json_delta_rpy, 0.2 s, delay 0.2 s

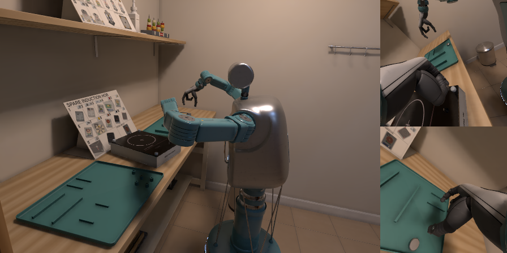R 501 -318 173, 0 0 -100, 99 -17 0, 44, tips 18 1 124, 24 84 125, 5 34 76. L 425 118 110, -8 -15 -99, -29 95 -12, 0, tips 23 -43 82, 17 -51 124, 6 -44 75. Base. Camera 57 1163 529, 26 -91 -32, -95 -30 6

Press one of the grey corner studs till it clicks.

{"left": {"position": {"x": -0.4, "y": 0.0, "z": -0.5}, "thumb": {"thumb_x": -0.1, "thumb_y": -1.4, "thumb_z": -1.1}}}
